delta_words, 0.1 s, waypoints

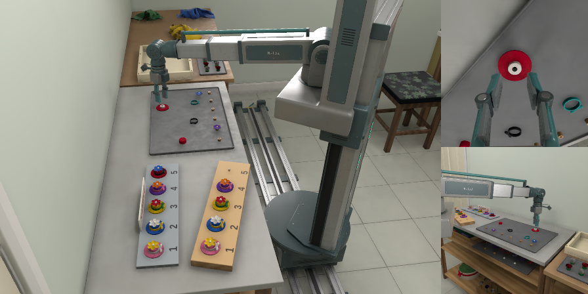R -274 879 1574, 0 100 0, 57 0 82, 35. Base. Camera 944, 0 59 80, 100 0 0

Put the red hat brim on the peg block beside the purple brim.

R down 36 away 1 B500500500
